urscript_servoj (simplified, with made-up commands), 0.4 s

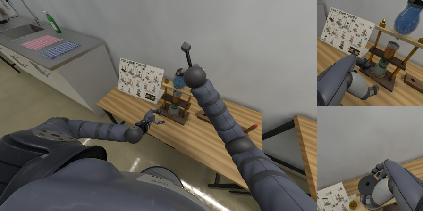R joints 49 1 -49 102 -2 -90 107, 611 76 1112, 47 60 -65, 79 -61 0, 38, tips 14 10 125, 15 81 126, 6 45 63, -10 43 56, -22 42 51. L joints 19 53 -70 134 -23 -69 143, 420 121 911, 47 -61 -64, -79 -62 0, 37, tips 15 -21 124, 24 -73 126, 6 -73 125, -10 -40 66, -22 -39 59. Torso joints 751. Base. Camera 119 26 1453, 56 21 -80, 35 -94 0
right: servoj([0.8620, 0.0202, -0.8518, 1.7796, -0.0375, -1.5707, 1.8702])
right: rq_move(154)
right: set_thumb([0.014, 0.010, 0.125])
right: set_index([0.015, 0.081, 0.126])
right: set_middle([0.006, 0.045, 0.063])
right: set_ring([-0.010, 0.043, 0.056])
right: set_little([-0.022, 0.042, 0.051])
left: servoj([0.3340, 0.9243, -1.2252, 2.3434, -0.4056, -1.2107, 2.4913])
left: rq_move(156)
left: set_thumb([0.015, -0.021, 0.124])
left: set_index([0.024, -0.073, 0.126])
left: set_middle([0.006, -0.073, 0.125])
left: set_ring([-0.010, -0.040, 0.066])
left: set_little([-0.022, -0.039, 0.059])
set_torso([0.751])
set_base([0.000, 0.000, 0.0000])

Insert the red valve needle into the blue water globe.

right: servoj([0.8604, 0.0489, -0.8234, 1.8626, -0.0139, -1.6303, 1.8459])
right: rq_move(132)
right: set_thumb([0.014, 0.005, 0.125])
right: set_index([0.015, 0.089, 0.126])
right: set_middle([0.006, 0.044, 0.071])
right: set_ring([-0.010, 0.041, 0.064])
right: set_little([-0.021, 0.039, 0.057])
left: servoj([0.3340, 0.9231, -1.2256, 2.3440, -0.4061, -1.2126, 2.4903])
left: rq_move(155)
left: set_thumb([0.016, -0.020, 0.124])
left: set_index([0.025, -0.073, 0.125])
left: set_middle([0.007, -0.073, 0.125])
left: set_ring([-0.010, -0.040, 0.065])
left: set_little([-0.021, -0.039, 0.059])
set_base([0.000, 0.000, 0.0003])
